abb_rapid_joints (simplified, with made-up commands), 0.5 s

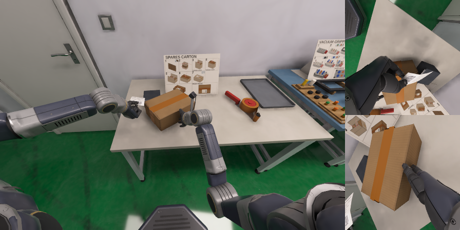R joints -13 24 1 94 16 -76 96, 572 -10 869, 32 87 -37, 55 -49 -68, 31, tips 56 104 74, 23 148 91, 4 153 102, -17 142 101, -40 123 85. L joints 49 94 -99 99 69 -48 -141, 604 159 947, 90 -35 -26, 24 -9 97, 0, tips 15 -43 123, 17 -54 124, 7 -45 63, -10 -43 56, -22 -42 51. Torso joints 519. Base. Head -3 47. Camera 112 -4 1380, 68 -4 -73, -5 -100 0
T_ROB_R: MoveAbsJ [-13.3,23.8,1.4,94.1,15.8,-75.6,95.7], v10, fine, tool0;
T_ROB_R: g_MoveTo 31.5;
T_ROB_R: Set_thumb [55.7,104.2,74.1];
T_ROB_R: Set_index [22.8,148.0,90.8];
T_ROB_R: Set_middle [4.1,153.2,101.8];
T_ROB_R: Set_ring [-17.0,141.9,101.4];
T_ROB_R: Set_little [-40.2,122.9,84.8];
T_ROB_L: MoveAbsJ [48.6,93.5,-98.9,99.0,69.1,-48.5,-141.2], v10, fine, tool0;
T_ROB_L: g_MoveTo 0.0;
T_ROB_L: Set_thumb [15.0,-42.9,123.3];
T_ROB_L: Set_index [16.9,-53.8,123.9];
T_ROB_L: Set_middle [6.6,-44.9,62.7];
T_ROB_L: Set_ring [-10.0,-42.9,56.0];
T_ROB_L: Set_little [-21.8,-41.8,50.7];
Set_torso [518.6];
Set_base [0.0,0.0,0.0];
Set_head [-3.0,47.0];

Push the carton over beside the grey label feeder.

T_ROB_R: MoveAbsJ [-21.4,27.8,-4.7,87.6,9.8,-69.7,107.4], v200, fine, tool0;
T_ROB_R: g_MoveTo 27.6;
T_ROB_R: Set_thumb [55.7,104.6,74.4];
T_ROB_R: Set_index [29.1,138.8,101.7];
T_ROB_R: Set_middle [5.1,153.7,101.7];
T_ROB_R: Set_ring [-17.3,144.9,97.4];
T_ROB_R: Set_little [-40.3,122.7,84.9];
T_ROB_L: MoveAbsJ [48.4,93.3,-99.1,98.7,68.9,-48.3,-141.3], v10, fine, tool0;
T_ROB_L: Set_thumb [17.6,-49.9,121.0];
T_ROB_L: Set_index [17.9,-47.2,121.2];
T_ROB_L: Set_middle [6.6,-44.8,63.0];
T_ROB_L: Set_ring [-10.4,-42.4,56.0];
T_ROB_L: Set_little [-21.4,-41.6,51.0];
Set_torso [520.1];
Set_base [-0.1,0.0,0.1];
